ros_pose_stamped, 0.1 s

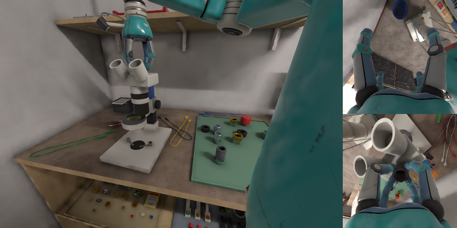R 467 -349 314, -2 4 -100, 29 -96 -4, 27, tips 0 -19 122, 21 0 123, 0 21 123, -19 0 122. L 375 302 486, -5 1 -100, 28 -96 -2, 126, tips 0 73 123, 73 0 123, 0 -73 123, -73 0 123. Base. Head -53 24. Camera 133 -74 343, 55 -73 -41, -80 -61 0
right_pose: {position: {x: 0.4674, y: -0.3494, z: 0.3144}, orientation: {x: -0.989, y: -0.147, z: 0.006, w: 0.021}}
right_gripper: {position: 0.0270}
right_thumb: {thumb_x: 0.0000, thumb_y: -0.0190, thumb_z: 0.1221}
right_index: {index_x: 0.0212, index_y: 0.0000, index_z: 0.1229}
right_middle: {middle_x: 0.0000, middle_y: 0.0213, middle_z: 0.1228}
right_ring: {ring_x: -0.0191, ring_y: 0.0000, ring_z: 0.1219}
left_pose: {position: {x: 0.3747, y: 0.3023, z: 0.4857}, orientation: {x: -0.990, y: -0.139, z: 0.023, w: 0.006}}
left_gripper: {position: 0.1261}
left_thumb: {thumb_x: 0.0000, thumb_y: 0.0727, thumb_z: 0.1231}
left_index: {index_x: 0.0728, index_y: 0.0000, index_z: 0.1231}
left_middle: {middle_x: 0.0000, middle_y: -0.0728, middle_z: 0.1231}
left_ring: {ring_x: -0.0728, ring_y: 0.0000, ring_z: 0.1231}
base: {forward: 0.0000, left: 0.0000, turn_left: 0.000}
head: {pan: -0.919, tilt: 0.420}

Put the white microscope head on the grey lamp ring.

right_pose: {position: {x: 0.4868, y: -0.3326, z: 0.3139}, orientation: {x: -0.984, y: -0.178, z: 0.004, w: 0.023}}
right_gripper: {position: 0.0120}
right_thumb: {thumb_x: 0.0000, thumb_y: 0.0048, thumb_z: 0.1072}
right_index: {index_x: -0.0158, index_y: 0.0020, index_z: 0.0950}
right_middle: {middle_x: 0.0015, middle_y: -0.0156, middle_z: 0.0958}
right_ring: {ring_x: 0.0129, ring_y: 0.0020, ring_z: 0.0989}
left_pose: {position: {x: 0.3738, y: 0.3025, z: 0.4856}, orientation: {x: -0.990, y: -0.139, z: 0.023, w: 0.006}}
base: {forward: 0.0001, left: -0.0001, turn_left: 0.000}
